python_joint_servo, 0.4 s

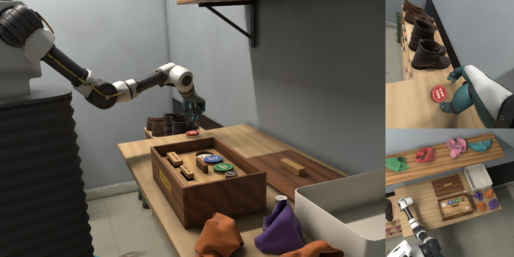R joints 39 -7 65 12 -72 -31, 630 -109 75, -1 0 -100, 84 54 -1, 61, tips 15 9 124, 24 85 125, 7 85 125, -10 40 66, -21 39 59. Torso joints 378. Base. Camera -167 -1435 476, 50 82 -27, 85 -53 -6
arm.servo_j([0.685, -0.129, 1.138, 0.214, -1.251, -0.532])
arm.gripper.move(0.061)
arm.move_thumb(0.015, 0.009, 0.124)
arm.move_index(0.024, 0.085, 0.125)
arm.move_middle(0.007, 0.085, 0.125)
arm.move_ring(-0.010, 0.040, 0.066)
arm.move_little(-0.021, 0.039, 0.059)
torso.move(0.378)
base.move(0.000, 0.000, 0.000)

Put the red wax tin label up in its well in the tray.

arm.servo_j([0.676, -0.130, 1.112, 0.214, -1.206, -0.539])
arm.move_middle(0.007, 0.084, 0.125)
arm.move_ring(-0.010, 0.041, 0.065)
arm.move_little(-0.021, 0.039, 0.060)
